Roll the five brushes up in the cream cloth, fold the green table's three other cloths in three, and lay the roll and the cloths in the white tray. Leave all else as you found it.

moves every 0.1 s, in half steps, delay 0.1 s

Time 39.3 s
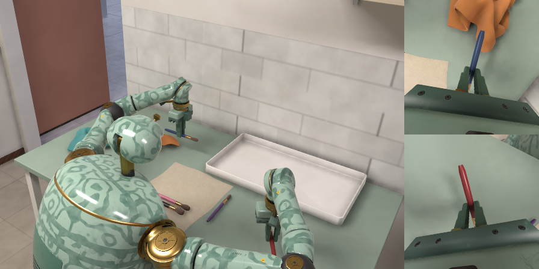C530 R557727486501600500400501502013e555684413 L486720629500600501556499583012e418686611

R422500554499470502500 L472494471
R422500554500470500500 L470494470
R422500554502470501500 L470494470499500502500
R422498554502470501500 L470494470
R422498554502470501500 L472494471499502502500
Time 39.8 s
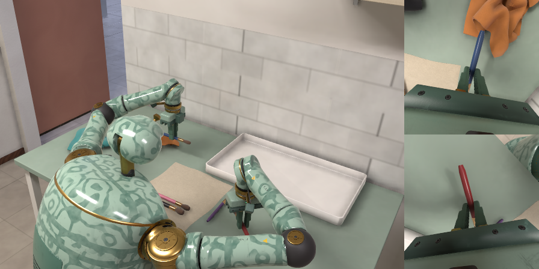C530 R536727501501600500404501474013e559681430 L478719621500600500557499582012e409686612

R422498554502472501500 L470496470
R422500554502472501500 L470496470
R424500555502472501500 L470496470
R424498555500470503500 L470496470
R421498556500472503500 L470496470500502500500
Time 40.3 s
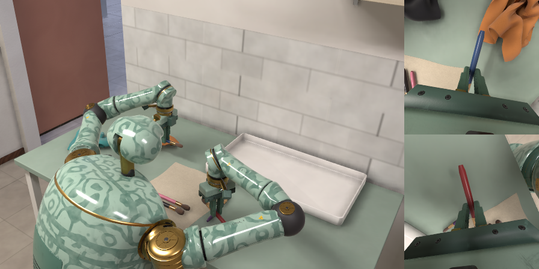C530 R515727515501600500414501449013e558679454 L470718613500600500557500582012e402687612

R421498556502472501500 L472496471
R422498554502474501500 L472496471
R424498555502474501500 L472496471
R425498554502476501500 L473496472
R426498552502478501500 L475496474
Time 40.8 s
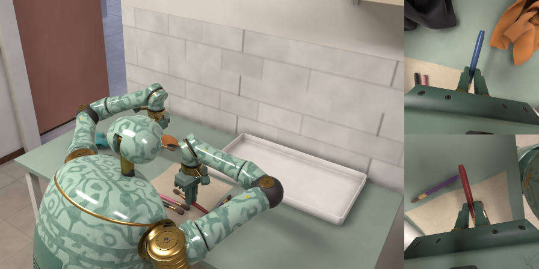C530 R494727530500600500430500429013e549677478 L462717605500600501558499582012e395688611

R435500547502480501500 L478498479
R444500541502484501500 L483498482
R455500534502490501500 L490498487
R464500525 L493498492
R474510518503498500500
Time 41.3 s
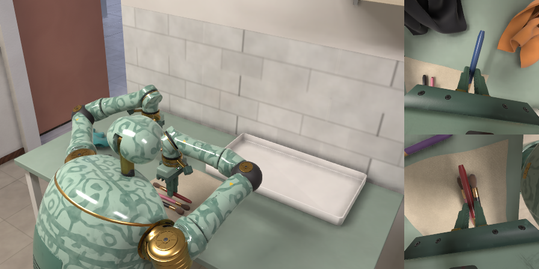C530 R479727541500600500441500419013e536675494 L458717601500600500558500581012e391689611

R479522514
R483532512500500500500 L501498498500502500500
R486538509e490530517
R492532504e497530510 L498498499
R497522500
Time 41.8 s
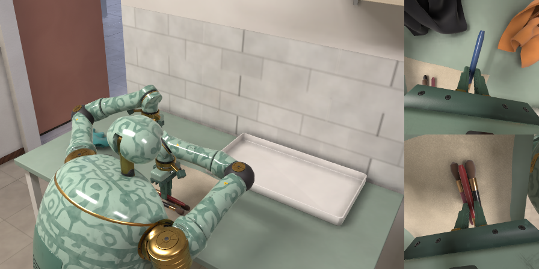C530 R474735544500600500441500419013e532680500 L458717601500600500559500581012e390689610

R498510499
hold
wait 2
R500500500500500500507
hold
R498498499500500500510
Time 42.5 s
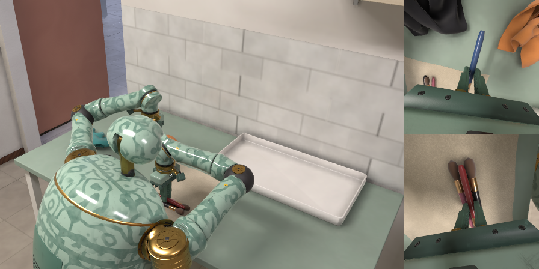C530 R474737545500600500441500419013e532682500 L458717601500600500559500581012e390689610

R498498499500500500509
hold
hold
hold
hold
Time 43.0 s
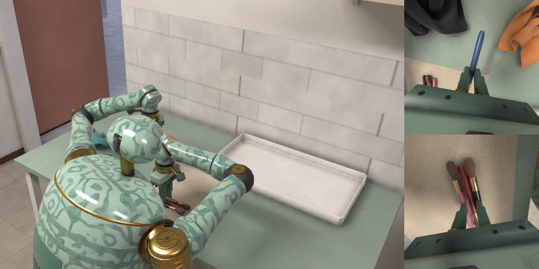C530 R474737545500600500441500419022e532682500 L458717601500600500559500581012e390689610

hold
hold
R506482495
R514464491500500500503
R524456485
R532460481500502500500 L500500497
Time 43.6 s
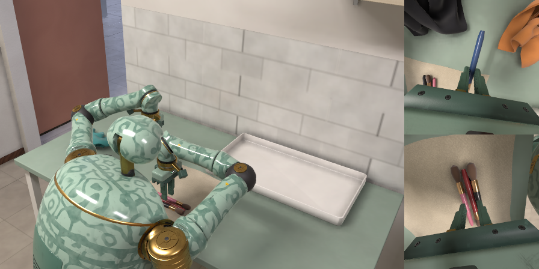C530 R476732543500600500441500419025e533680499 L458717601500600500559500581012e390689610

R542472481500510500500 L503500490
R547486480500520500504 L504500481
R549492482500528500500 L505502474
R546494485500532500500 L503502470
R544494488498534499500 L504502468
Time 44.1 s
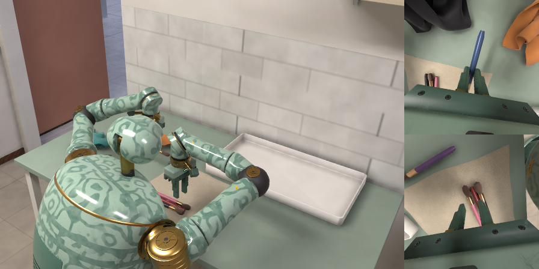C530 R488727539500600501428500430029e541677490 L458717596500600500559500581012e392689611

R541496488498536499500 L507502468
R540496490500536500500 L508502466
R537498490500534500504 L508502463
R536498492500534500500 L506502462
R536498492498534499500 L506502462
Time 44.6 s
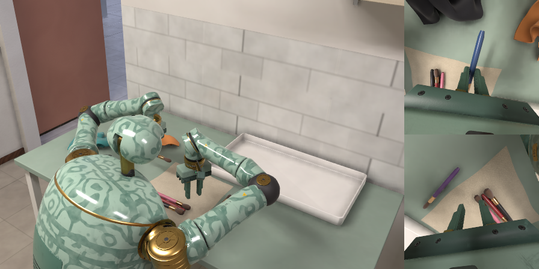C530 R499726536499600500410500457033e547677482 L460718587500600500559500581012e396690612

R535498494498534499500 L508504459
R534498495501534498500 L510504457
R531500498501534498500 L511504456
R530502500500534500500 L512504451
R528502499500534500500 L511504448
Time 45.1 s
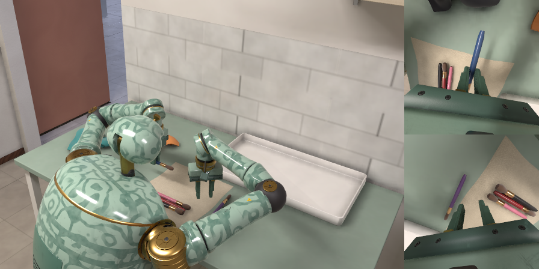C530 R509726535500600501401500489033e550679476 L463720576500600500559500581012e405691612

R527502500500536500500e507514490 L512504447
R524504501498536499500 L512504444
R524506501498534499500 L513504445
R524506501500534500500 L513504445
R524506501501534498500 L515504444
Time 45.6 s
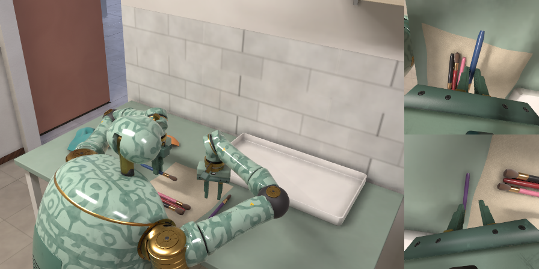C530 R516727536500600500402500522033e552682473 L467721561500600500559500581012e420693611

R522506501501534498500 L514506441
R522508501500534500500 L516508442
R519512502500528500500 L517510448
R514516501500522500500 L516512455
R507518500500514500500 L513516470
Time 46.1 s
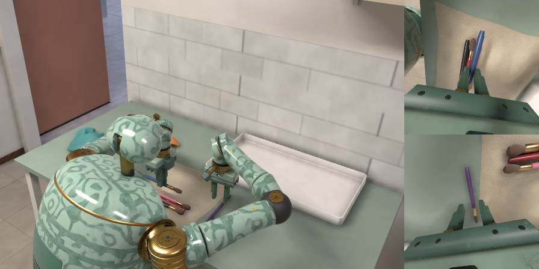C530 R522730536500600500413500550033e554685471 L471723546500600500559500581012e438696606

R502522501 L512520481
R498530499 L508526489
R498536499 L508530493
R498532499 L505524496
R498522499 L501516498e501518498
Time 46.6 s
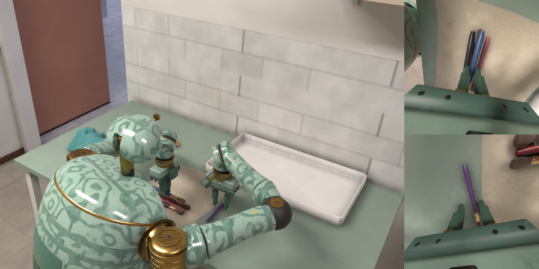C530 R523738536500600500416500554033e555690471 L474730542500600500559500581012e444701603

R498510499 L498508499
hold
hold
hold
L506506509
L510512517503500500500
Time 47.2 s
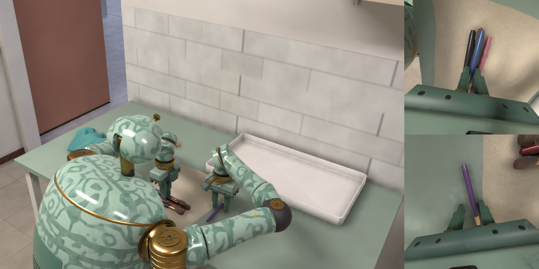C530 R523740536500600500416500554033e555692471 L474732542500600500559500581012e444703603

L508514513
L504512505
L500514500
L500514500
hold
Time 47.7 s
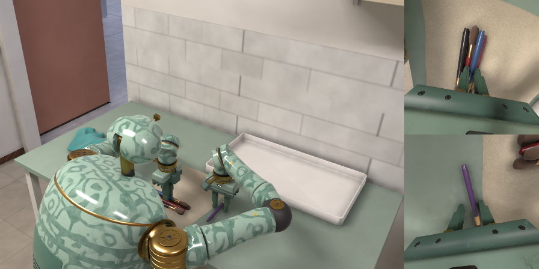C530 R523740536500600500416500554033e555692471 L476736544500600501559499581012e442705604

hold
hold
R500500500500500500496 L498498499500500500504
hold
R498498499500500500496
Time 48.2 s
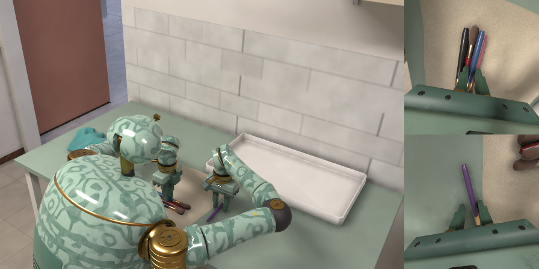C530 R523740537500600500416500554029e555692471 L476737545500600501559499581016e442705604

R498498499
R498498499501500498496
hold
R500498500500500500496
hold
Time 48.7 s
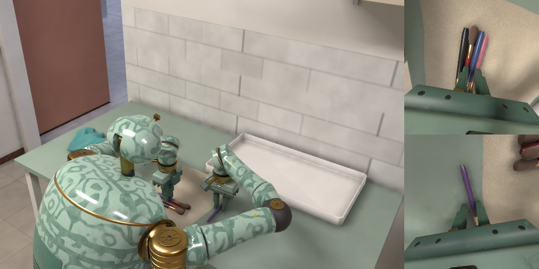C530 R523740536500600501416500554017e555692471 L476737545500600501559499581016e442705604

R498500499500500500496
hold
hold
hold
R500498500500500500497 L498500499500500500504
hold
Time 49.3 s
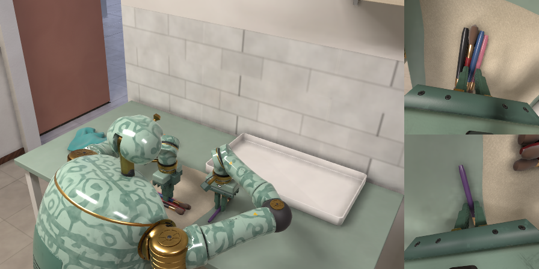C530 R523740536500600500416500554013e555692471 L476737545500600501559499581016e442705604

R498498499500500500497
hold
hold
hold
R500478500 L499482502
R500458500 L496464502500500500503
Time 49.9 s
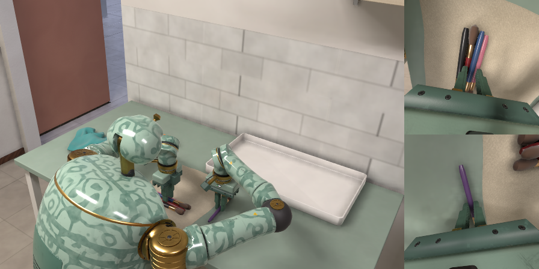C530 R523740536500600500416500554011e555692471 L476737545500600501559500581020e442706604

R498452499 L495456504
R497454498 L491458506
R493466500500506500500 L486470512
R489480502500512500500 L481482516500500500503
R483488502500520500500 L474486521
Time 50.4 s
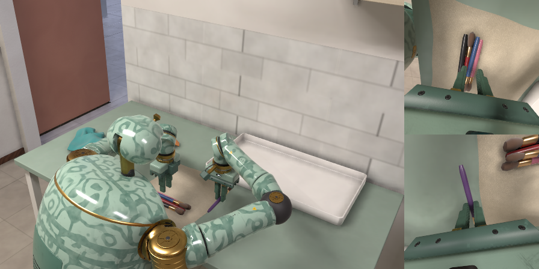C530 R522729536500600501417500556011e554685471 L473727547500600501559499581026e440699605

R477488500498526499500 L471488526
R470490500498532499500 L467490528
R469490502500534500500 L467490528500500500503
R469492502500534500500 L468492526
R469494502500534500500e490516523 L468494526
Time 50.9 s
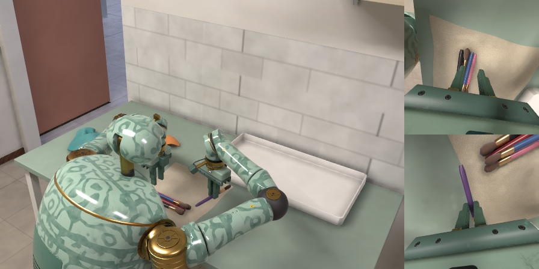C530 R515726537500600500436500577011e552684475 L465724554500600500559500581029e429697609

R469494502500536500500e492518521 L468494526
R469496502500536500500e490508520 L469494524500500500503
R469496502500534500500e488504519 L470494523
R469496502500534500500e487508520 L473496522
R469496502500534500500 L473496522
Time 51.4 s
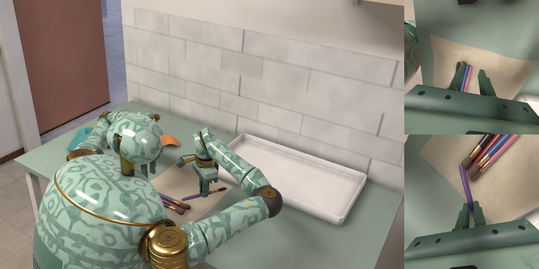C530 R507725538500600500464500593011e550687480 L457723561501600500559499581032e415696612

R468496503500534500500 L474496521
R468496503500534500500 L474496521
R466496502500534500500 L474496521502500501503
R466498502500536500500 L476496519
R466498502500536500500 L477498518
